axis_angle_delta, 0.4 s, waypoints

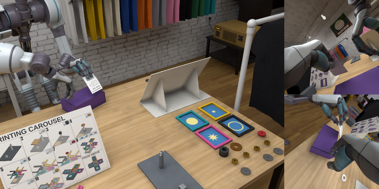R 691 -188 148, -2 -17 -99, 16 97 -17, 30, tips 21 33 153, 30 83 154, 6 83 154. L 672 12 189, 83 0 -56, -56 1 -83, 0, tips 22 -50 153, 30 -65 155, 6 -69 154. Base. Camera 1876 -805 907, -58 62 -52, 75 66 -4

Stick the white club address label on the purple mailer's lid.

right position: 0.0 0.0 0.0; gripper: 3.0; thumb: 0.0 0.0 0.0; index: 0.0 0.1 0.0; middle: 0.0 0.0 0.0
left position: -1.4 -7.4 -2.1; rotation: -0.02 -0.76 0.65 1.7; thumb: 0.1 -0.9 -0.4; index: -0.1 0.8 -0.3; middle: -0.1 0.3 -0.2
base: 0.0 0.0 0.0
